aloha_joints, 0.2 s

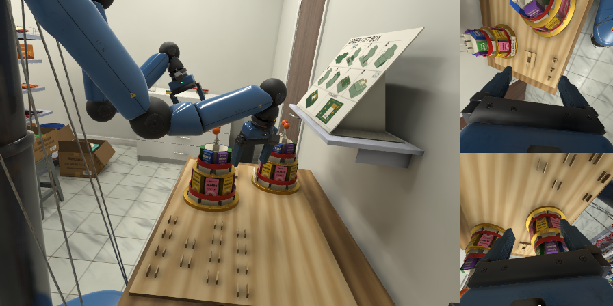R joints -14 30 80 16 -111 -89, 569 -37 224, -9 25 -96, -95 -32 0, 94. L joints 25 -5 142 17 -114 63, 405 303 305, 44 -8 -89, -88 18 -45, 94. Torso joints 838. Base. Camera 339 -821 523, 20 92 -33, 98 -17 11
[0.437, -0.084, 2.475, 0.289, -1.990, 1.103, 1.00, -0.237, 0.518, 1.403, 0.288, -1.933, -1.560, 1.00, 0.838, 0.000, 0.000, 0.000]

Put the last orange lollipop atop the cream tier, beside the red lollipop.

done
